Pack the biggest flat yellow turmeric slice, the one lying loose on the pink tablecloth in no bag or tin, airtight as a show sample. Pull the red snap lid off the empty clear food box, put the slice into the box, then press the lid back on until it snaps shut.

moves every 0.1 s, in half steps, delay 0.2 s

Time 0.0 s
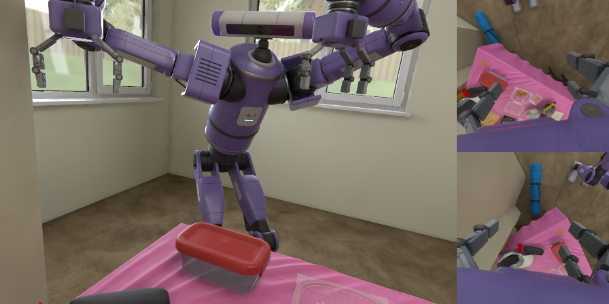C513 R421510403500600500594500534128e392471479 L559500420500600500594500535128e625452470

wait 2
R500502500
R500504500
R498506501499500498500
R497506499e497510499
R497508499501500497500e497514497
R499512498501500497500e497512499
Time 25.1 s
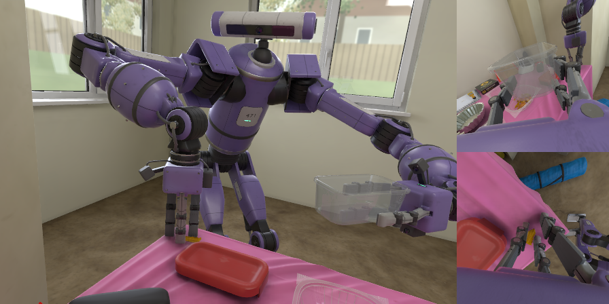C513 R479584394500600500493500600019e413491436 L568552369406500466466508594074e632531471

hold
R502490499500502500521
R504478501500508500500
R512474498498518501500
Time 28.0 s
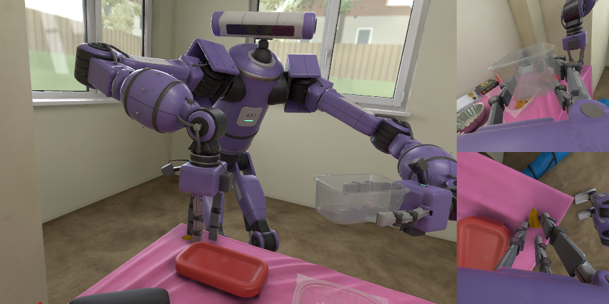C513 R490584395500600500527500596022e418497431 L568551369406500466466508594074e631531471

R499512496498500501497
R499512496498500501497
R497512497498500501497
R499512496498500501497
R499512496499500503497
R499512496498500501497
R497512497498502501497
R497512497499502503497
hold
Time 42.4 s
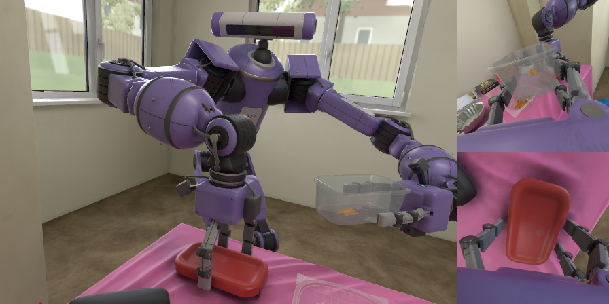C513 R503583365501600500543500590114e437506417 L568551369406500466466508594074e632531472

hold
hold
hold
hold
hold
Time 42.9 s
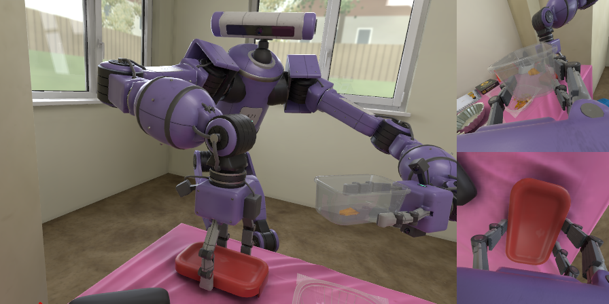C513 R503583365501600500543500590097e437506417 L568551369406500466466508594074e632531471

hold
hold
R500480500
R500460500
R500440500e494470502
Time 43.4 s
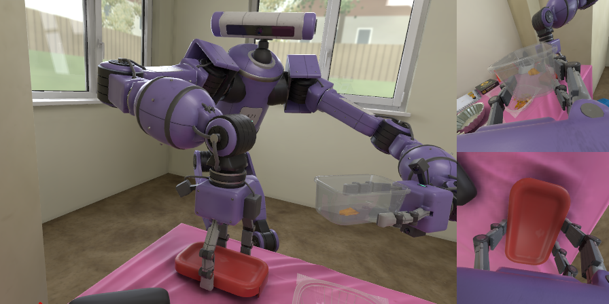C513 R503583365501600500543500590097e437505417 L568551369406500466466508594074e632531471

R501426502500498500500e494462502
R500410500501488497500e494460502
R500400500503478497500e496464501
R500394500504474499500e502462499
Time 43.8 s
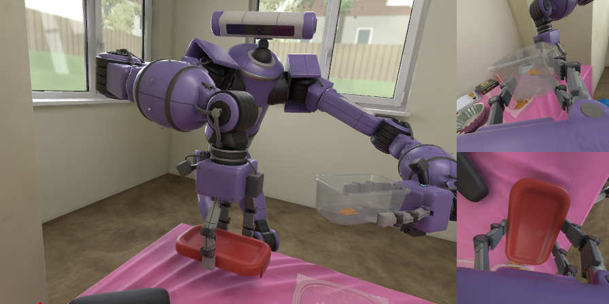C513 R503568365502600499541500591097e435498418 L568551369406500466466508594074e631531471

R500394500504472499500e506464498
R504394499503472497500e510464497
R511398501503472497500
R534410500504472499500
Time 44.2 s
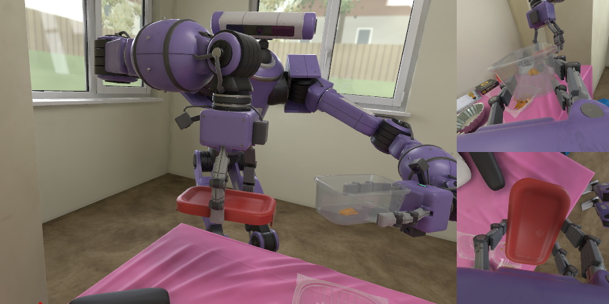C513 R503545365504600502522497598097e436490418 L568551369406500466466508594074e632531471

R561430501504472499500
R588458499504472499500
R601484499503472497500
R608500501501472497500e588502472
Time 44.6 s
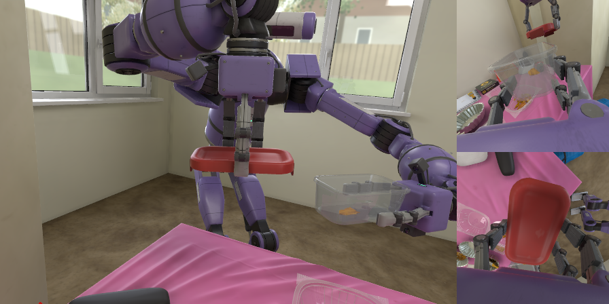C513 R512527365505600506500494600097e448486413 L568551369406500466466508594074e632531471

R608502501501472496500e593498474
R608502501501472496500e596500480
R605502500503472495500e597500488
R603502500501480497500
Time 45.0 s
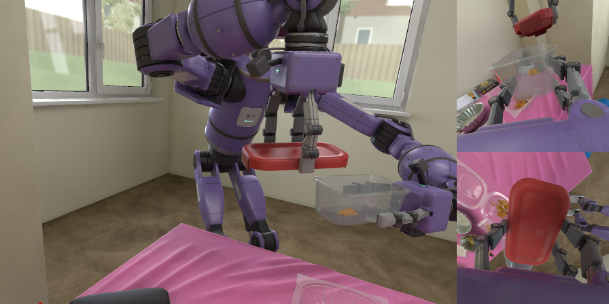C513 R535527365505599510479492597097e469487407 L567552369406500466466508594074e632531472

R595506501499490498500
R574518501
R548526499
R522532497
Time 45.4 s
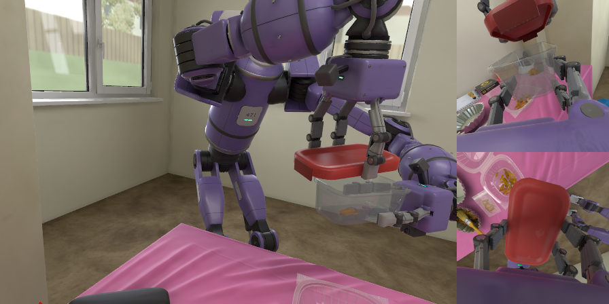C513 R557527366505599512466490594097e488487407 L568552369406500466466507594074e631531471

R506528500
R505516503
R509504503
R509502503497498505500
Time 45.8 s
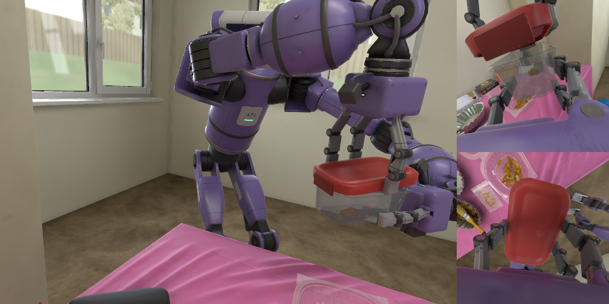C513 R561534366506599511466491594097e491490407 L568551369406500465466507594074e631530472

R507506502495498510500
R504506501495500512500
R503506501495500512500
R497504505
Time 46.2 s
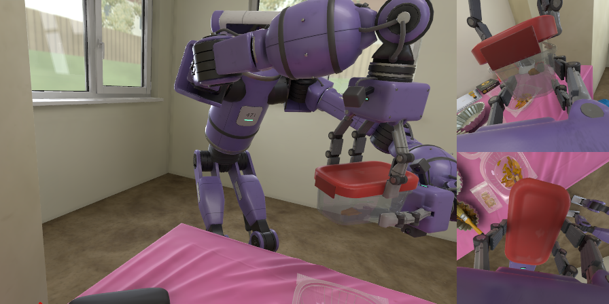C513 R562535366499600509466491594097e495489407 L568551369406500465465507593074e631531472

R495502510
R496502508495500497500
R499504504492500496500
R501504504491500497500
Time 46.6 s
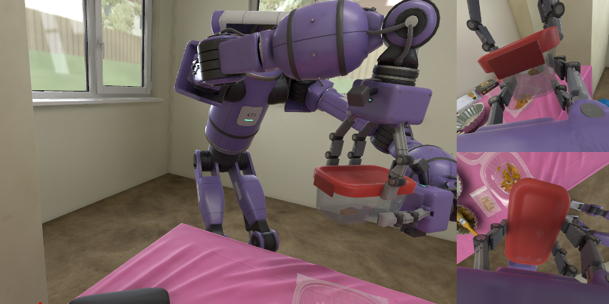C513 R562536367496600507466492594097e493489407 L568551369406500466466508594074e631531471

R501504504492500496500e479496499
hold
R501500504499500498500
hold
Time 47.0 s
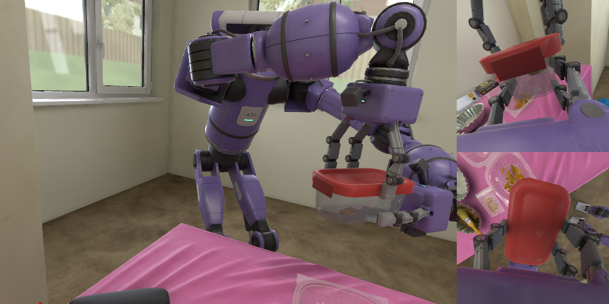C513 R562536367499600500466500594097e489489406 L568551369406500466466508594074e631530471

hold
R500506500
R501514496
R501524496
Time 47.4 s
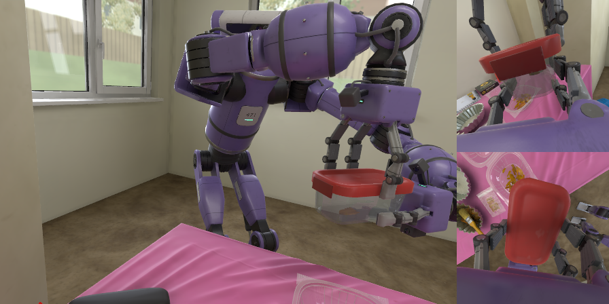C513 R562537367499600499466500594097e489489406 L568552369406500466466508594074e631530471

R499532498
R500536500
R498538501
R498540501
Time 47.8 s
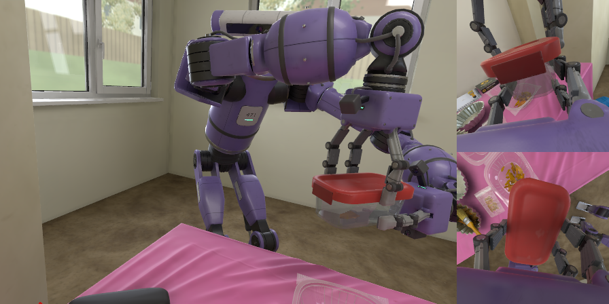C513 R562540367500600501466499594097e489491406 L568554369406502465466508594074e631531472

R498538501
R499534498497500503500
hold
hold
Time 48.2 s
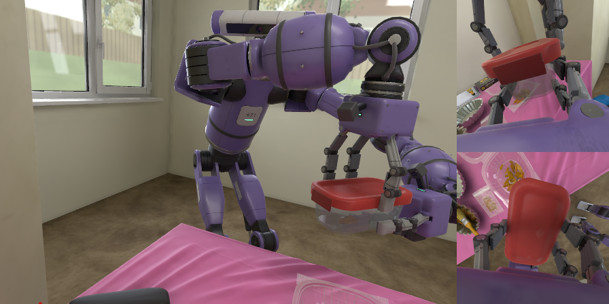C513 R562542367500600501466499594097e489492406 L568555369406504465465508594074e631531472

R498496501
R498466501
R500470500
hold
